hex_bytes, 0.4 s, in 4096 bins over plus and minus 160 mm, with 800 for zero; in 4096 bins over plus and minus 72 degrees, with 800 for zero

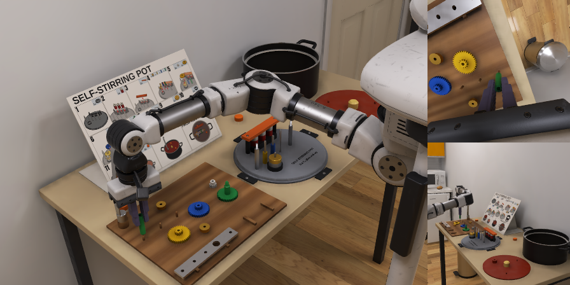R -216 757 856, 0 100 0, -81 -1 -59, 13. Base. Camera 835, -3 54 84, 100 6 0

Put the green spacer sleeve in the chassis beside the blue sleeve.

7AA5175BF8097F78C7EF1800800800
